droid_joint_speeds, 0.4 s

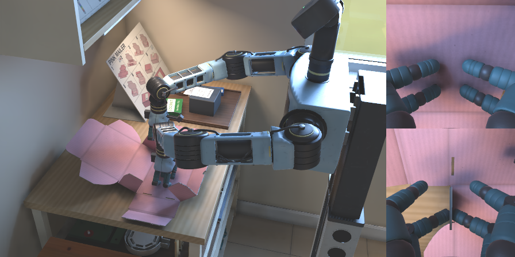R joints 72 20 -80 66 -108 86 134, 563 -113 64, 1 0 -100, -1 100 0, 53, tips 19 -37 131, 19 32 129, -19 7 117, -19 -7 117. L joints 83 12 -114 73 -89 64 152, 492 37 -4, 0 0 -100, 0 100 0, 24, tips 19 20 109, 19 -20 109, -19 -20 109, -19 19 109. Torso joints 764. Base. Camera 114 1157 1062, 20 -79 -58, -97 -25 1

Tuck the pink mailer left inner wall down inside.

[-0.12, 0.22, -0.04, 0.48, -0.06, -0.02, 0.27, 0.52, 0.000, 0.000, 0.000, 0.000, 0.000, 0.000, 0.000, 0.000, 0.000, 0.000, 0.000, 0.000, 0.00, 0.00, 0.00, -0.01, 0.00, 0.00, -0.01, 0.75, 0.000, 0.000, 0.000, 0.000, 0.000, 0.000, 0.000, 0.000, 0.000, 0.000, 0.000, 0.000, 0.000, 0.000, 0.000, 0.000]
